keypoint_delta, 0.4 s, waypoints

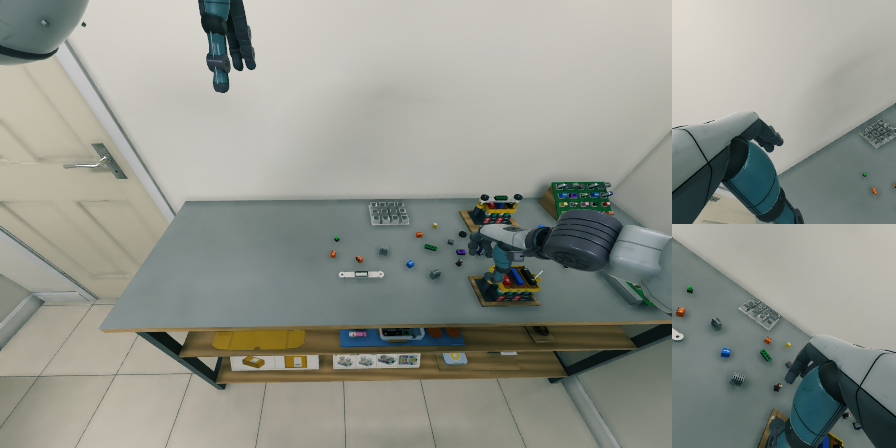R 392 530 391, 0 100 0, -7 0 100, 39, tips 22 18 145, 21 101 151, 8 54 92. L -168 93 465, 0 100 0, 2 0 -100, 119, tips 21 14 152, 30 -130 154, 6 -130 154. Base. Camera 646, 0 70 72, 100 0 0

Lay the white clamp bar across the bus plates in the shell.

R356524517500500519499500483t502510488i504486484m500500500 L500500500500500499500499499 B500500500
